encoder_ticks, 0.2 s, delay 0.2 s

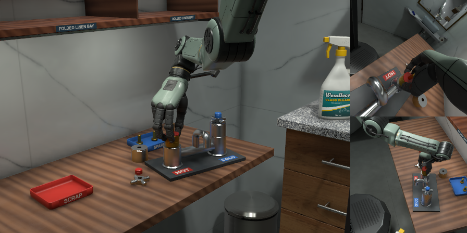R joints 46 32 54 28 -110 -130, 470 -297 111, 1 0 -100, 5 100 0, 29, tips 19 32 148, 31 79 150, 4 79 149, -13 52 67. Torso joints 818. Camera -122 720 517, 48 -83 -29, -87 -49 -1
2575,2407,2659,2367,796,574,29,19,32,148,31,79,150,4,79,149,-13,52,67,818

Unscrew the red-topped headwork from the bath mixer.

2567,2417,2645,2355,792,557,13,23,82,124,28,52,139,6,54,137,-13,52,67,818
